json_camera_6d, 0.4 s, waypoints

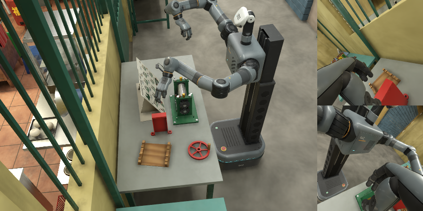R 194 -492 1989, 9 67 73, 59 56 -59, 31, tips 16 23 123, 26 70 125, 6 70 125, -13 40 67. L 12 -51 1749, -2 78 63, 40 -57 72, 55, tips 17 -11 123, 27 -83 125, 6 -83 125, -13 -40 66. Base. Camera 1547, -9 -68 -73
{"right": {"position": [0.194, -0.492, 1.989], "rotation": [0.804, -0.483, 0.346, 0.587, 0.559, -0.586], "gripper": 0.031, "thumb": [0.016, 0.023, 0.123], "index": [0.026, 0.070, 0.125], "middle": [0.006, 0.070, 0.125], "ring": [-0.013, 0.040, 0.067]}, "left": {"position": [0.012, -0.051, 1.749], "rotation": [-0.916, -0.266, 0.300, 0.401, -0.567, 0.719], "gripper": 0.055, "thumb": [0.017, -0.011, 0.123], "index": [0.027, -0.083, 0.125], "middle": [0.006, -0.083, 0.125], "ring": [-0.013, -0.040, 0.066]}, "base": [0.000, 0.000, 0.000]}

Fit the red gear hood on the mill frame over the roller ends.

{"right": {"position": [0.194, -0.492, 1.989], "rotation": [0.804, -0.483, 0.345, 0.587, 0.558, -0.586], "gripper": 0.031, "thumb": [0.016, 0.023, 0.123], "index": [0.025, 0.071, 0.125], "middle": [0.006, 0.071, 0.125], "ring": [-0.013, 0.040, 0.066]}, "left": {"position": [0.000, 0.041, 1.779], "rotation": [-0.994, 0.105, 0.017, -0.043, -0.544, 0.838], "gripper": 0.055, "thumb": [0.017, -0.011, 0.123], "index": [0.027, -0.083, 0.125], "middle": [0.006, -0.083, 0.125], "ring": [-0.013, -0.041, 0.067]}, "base": [0.000, 0.000, 0.000]}
